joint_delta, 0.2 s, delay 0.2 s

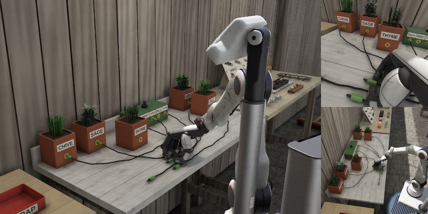R joints 26 3 126 43 62 -88, 520 -9 851, -9 45 -89, 96 26 3, 9, tips 25 42 153, 26 82 157, 9 61 106, -14 57 94, -30 55 84. Torso joints 350. Base. Camera -609 769 1573, 80 -51 -33, -54 -84 0

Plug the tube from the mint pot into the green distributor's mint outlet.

R500502504510497491498t499498502i501492500m500500500r500500500l500500500 B500500500
